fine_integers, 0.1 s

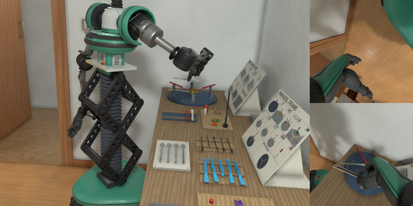R 424 -176 934, -29 20 -93, 61 79 -2, 0, tips 15 36 124, 16 56 126, 7 45 63, -10 43 56, -22 42 51. L -163 356 489, -84 -16 -51, -37 -53 76, 96, tips 15 12 123, 21 -106 124, 4 -106 125, -13 -107 122, -28 -104 102. Base. Camera -861 -1580 1426, 56 76 -33, 81 -58 4
42427,-17631,93357,-9006,-26392,-1381,0,1519,3592,12443,1594,5638,12572,663,4541,6260,-991,4272,5578,-2207,4211,5066,-16326,35562,48858,20801,-10189,-10534,9600,1507,1202,12308,2110,-10566,12424,397,-10620,12530,-1254,-10690,12154,-2814,-10437,10222,0,0,0

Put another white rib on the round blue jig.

45125,-15203,93511,-12370,-25074,-2228,0,1617,4422,12212,1705,4830,12232,660,4545,6254,-1002,4210,5588,-2174,4212,5058,-16317,35564,48858,20800,-10191,-10529,9600,1501,1195,12310,2112,-10562,12425,397,-10616,12531,-1257,-10692,12153,-2815,-10435,10223,12,12,3
